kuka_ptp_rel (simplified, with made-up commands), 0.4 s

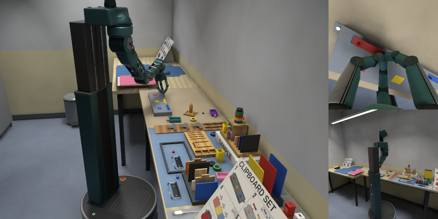R joints -88 37 67 13 -69 142, 104 564 870, 18 3 -98, 51 -86 7, 1, tips 0 -7 152, 10 6 152, -7 4 152. Torso joints 691. Base. Camera 808 -1260 1569, -33 86 -40, 93 36 1

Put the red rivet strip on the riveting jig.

PTP_REL {A1 -0.13, A2 -0.02, A3 -0.96, A4 0.01, A5 0.97, A6 -0.11}
GRIP(0.5)
SET_middle({middle_x -0.9, middle_y -0.1, middle_z 0.1})
